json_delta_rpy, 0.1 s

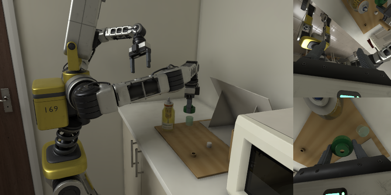R 564 -47 1044, 0 0 -100, 62 78 0, 57. L 361 103 1239, -17 -49 -85, 49 -79 36, 92. Base. Camera -68 -926 1428, 39 87 -30, 91 -41 1

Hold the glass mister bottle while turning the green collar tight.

{"right": {"position": {"x": -4.1, "y": 2.4, "z": 10.0}, "rotation": {"roll": -0.1, "pitch": 0.1, "yaw": 8.5}, "grip": 0.47}, "left": {"position": {"x": 11.7, "y": -1.2, "z": -18.3}, "rotation": {"roll": -3.4, "pitch": 3.8, "yaw": 2.9}}}
